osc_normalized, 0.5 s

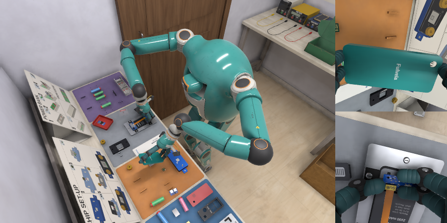R 400 -87 15, -8 0 -100, -33 94 2, 13, tips 0 -16 129, 12 15 130, -12 15 130. L 516 217 129, 61 -4 -79, 79 8 61, 120, tips 0 70 145, 12 -66 147, -12 -68 147. Base. Camera 691 628 1008, -33 -54 -78, -85 53 0

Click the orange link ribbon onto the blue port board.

[0.000, 0.000, 0.000, 0.000, 0.000, 0.000, 0.89, 0.000, 0.001, 0.000, 0.000, -0.046, 0.001, 0.000, -0.006, 0.000, 0.000, 0.000, 0.000, 0.000, 0.000, 0.000, -0.66, 0.000, 0.000, 0.000, 0.000, 0.000, 0.000, 0.000, 0.000, 0.000, 0.000, 0.000, 0.000]
